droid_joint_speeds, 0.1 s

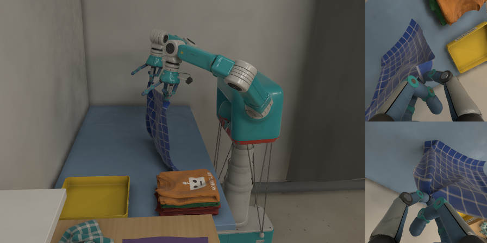R joints 125 21 -79 49 111 -98 -20, 519 16 354, 17 3 -98, 22 97 7, 0, tips 0 -3 120, -17 0 79, 0 9 123, -98 0 106. L joints 129 74 -97 93 117 -94 -37, 472 298 351, 16 3 -99, -18 98 0, 0, tips 0 3 119, -17 0 79, 0 -9 123, -98 0 106. Torso joints 354. Base. Camera 592 1574 786, -14 -91 -38, -99 13 4

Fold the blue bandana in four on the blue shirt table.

[0.00, -0.01, -0.01, -0.01, -0.02, 0.01, 0.00, 1.00, 0.000, 0.000, 0.000, 0.000, 0.000, 0.000, 0.000, 0.000, 0.000, 0.000, 0.000, 0.000, 0.00, 0.00, 0.00, 0.00, 0.00, 0.00, 0.00, 1.00, 0.000, 0.000, 0.000, 0.000, 0.000, 0.000, 0.000, 0.000, 0.000, 0.000, 0.000, 0.000, 0.000, 0.000, 0.000, 0.00]
